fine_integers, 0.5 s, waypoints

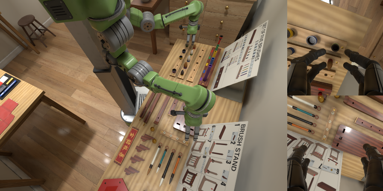R 382 -446 178, 0 0 -100, 0 100 0, 126, tips 18 -74 147, 18 74 147, -18 74 147, -18 -74 147. L 457 242 56, 0 0 -100, 13 99 0, 42, tips 19 29 146, 18 -29 146, -18 -29 147, -18 29 147. Base. Camera 279 -664 866, -16 47 -87, 99 7 -15
38224,-44562,17828,-2,-31404,-2,12610,1842,-7385,14667,1842,7368,14672,-1842,7368,14672,-1842,-7367,14672,45712,24191,5624,-2060,-31317,40,4177,1868,2878,14621,1842,-2900,14620,-1842,-2868,14659,-1842,2890,14662,0,0,0

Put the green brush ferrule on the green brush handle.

38259,-44571,17806,-2,-31389,-2,12610,1842,-7381,14668,1842,7362,14675,-1842,7362,14674,-1842,-7362,14675,45647,24263,2401,-2071,-31331,-14,4185,1869,2977,14557,1842,-2891,14626,-1842,-2835,14675,-1842,2849,14669,-2,0,2
